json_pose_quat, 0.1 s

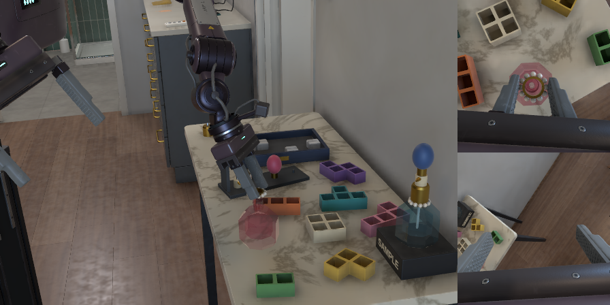R 403 -461 405, 61 -1 -79, -42 -85 -31, 110. L 549 -4 126, 43 -8 -90, -19 -98 0, 37. Base. Camera 756 -1039 657, -23 89 -39, 97 22 -5
{"right": {"position": [0.403, -0.461, 0.405], "rotation": [0.082, -0.911, 0.261, -0.310], "gripper": 0.110}, "left": {"position": [0.549, -0.004, 0.126], "rotation": [0.022, 0.970, -0.092, 0.225], "gripper": 0.037}, "base": [0.000, 0.000, 0.000]}

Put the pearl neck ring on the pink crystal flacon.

{"right": {"rotation": [0.082, -0.911, 0.260, -0.310]}, "left": {"position": [0.549, -0.003, 0.126], "gripper": 0.031}}
